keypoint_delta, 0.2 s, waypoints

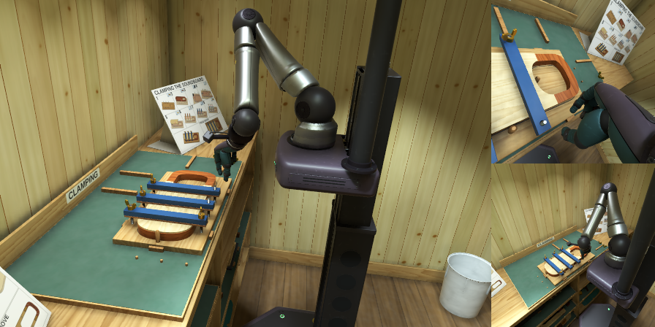R -48 527 1096, 1 100 0, -46 0 89, 16, tips 15 25 125, 15 69 125, 6 43 75, -10 40 66, -22 39 60. Base. Camera 647, 2 41 91, 100 -5 0

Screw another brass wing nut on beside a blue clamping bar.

R507509574495501504500501497t500500500i500500500m499500500r500500500l500499500 B499500500
